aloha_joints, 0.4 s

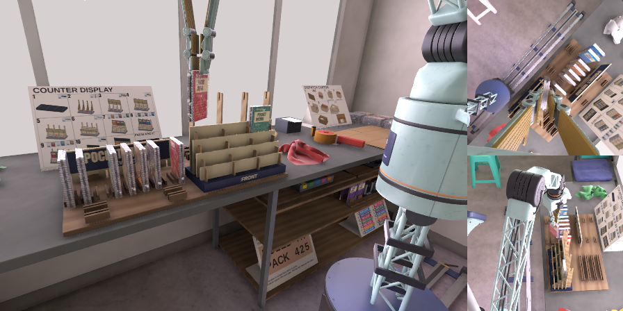R joints -38 32 101 -1 46 -57, 638 470 358, 3 0 -100, 99 10 3, 15. Torso joints 251. Base. Camera 258 1009 354, 42 -84 -34, -89 -46 4
[-0.664, 0.565, 1.756, -0.018, 0.799, -0.997, 0.08, 0.251, 0.000, 0.000, 0.000]

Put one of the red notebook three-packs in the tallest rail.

[-0.628, 0.505, 1.892, -0.024, 0.732, -0.714, 0.07, 0.251, 0.000, 0.000, 0.000]
